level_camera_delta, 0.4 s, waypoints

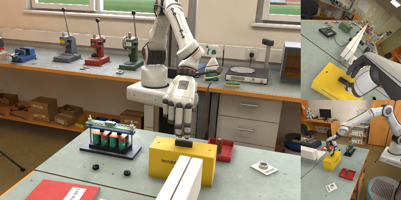R 135 503 1107, 0 100 -1, -31 -1 -95, 25, tips 22 43 177, 34 89 178, 9 90 178, -14 57 94, -30 55 85. Base. Camera 686, 1 33 94, 100 -2 0

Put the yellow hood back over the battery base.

R498539500500498500499t500500500i500500500m500500500r500500500l500500500 B500500500
